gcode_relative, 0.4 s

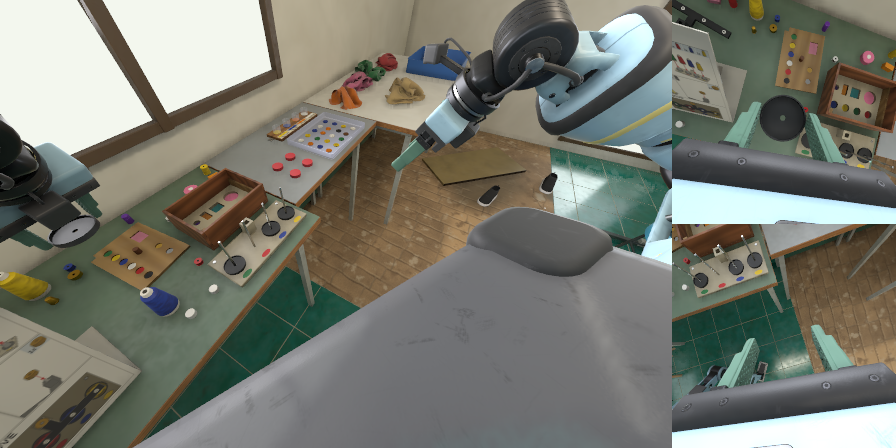R 411 -352 1121, 46 19 -87, 41 -91 2, 67. L 530 198 1114, 42 28 -87, 56 -83 0, 57. Base. Head -30 50. Camera 150 -39 1367, 56 -32 -77, -50 -87 0

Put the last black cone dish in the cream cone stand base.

T2 G91 G1 X29.1 Y-92.2 Z-0.4 A0.1 B0.0 C-1.9 S47.2
